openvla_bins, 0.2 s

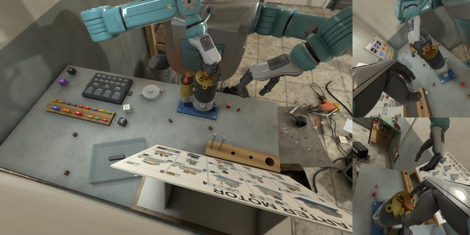R 111 -153 609, 5 50 86, 50 74 -45, 43, tips 16 7 124, 15 86 125, 6 45 62. L 228 -75 511, 3 52 85, 100 0 -4, 36, tips 15 -21 124, 24 -72 125, 6 -72 125. Base. Camera 668, -4 -52 -85

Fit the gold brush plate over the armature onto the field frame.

128 128 128 128 128 128 129 128 115 128 127 141 128 128 128 128 128 128 128 128 128 128 97 128 128 128 128 128 128 128 128 128 128 128 128
